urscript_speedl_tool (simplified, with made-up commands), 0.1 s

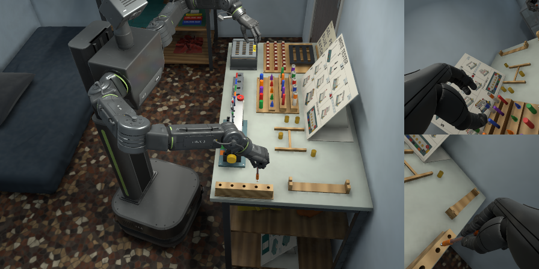R 121 1010 800, 0 100 0, 100 0 5, 0, tips 12 31 105, 20 41 105, 5 46 105, -8 34 51, -18 34 47. L 154 897 1401, 23 94 -25, -64 34 69, 41, tips 12 -13 104, 20 -66 105, 5 -66 105, -8 -34 55, -18 -33 50. Base. Camera 1190, -5 72 69, 100 7 0

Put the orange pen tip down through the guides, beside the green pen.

right: speedl(in_tool([0.098, -0.034, -0.163, 0.00, 0.00, 0.00]), a=5)
right: rq_move(255)
right: set_thumb([0.000, 0.000, 0.000])
right: set_index([0.006, 0.021, 0.000])
right: set_middle([0.000, 0.000, 0.000])
right: set_ring([0.000, 0.000, 0.000])
right: set_little([-0.002, -0.001, -0.011])
left: speedl(in_tool([0.000, 0.000, 0.000, 0.00, 0.00, 0.00]), a=5)
left: rq_move(126)
left: set_thumb([0.000, 0.000, 0.000])
left: set_index([0.000, 0.000, 0.000])
left: set_middle([0.000, 0.000, 0.000])
left: set_ring([0.000, 0.000, 0.000])
left: set_little([0.000, 0.000, 0.000])
set_base([0.000, 0.000, 0.00])
